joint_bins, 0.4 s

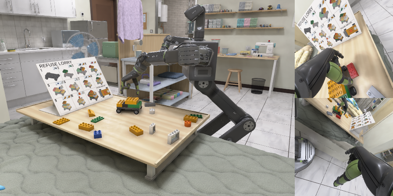R joints 79 122 -66 135 127 -66 -39, 234 -354 282, 0 0 -100, 64 77 0, 72, tips 15 -12 123, 15 106 124, 6 44 74, -10 40 67, -22 39 60. L joints 106 67 -111 122 64 -55 50, 463 242 198, -1 1 -100, -97 24 1, 55, tips 15 1 125, 15 -94 126, 6 -44 74, -10 -40 66, -22 -39 60. Torso joints 304. Base. Camera 359 1440 529, 0 -96 -29, -100 0 0

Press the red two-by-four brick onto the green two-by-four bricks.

128 128 128 128 128 128 128 191 128 128 128 128 128 128 128 128 128 128 128 128 128 128 128 99 124 122 123 92 146 146 145 128 128 128 128 128 128 128 128 128 128 128 128 128 128 128 128 128 128 128
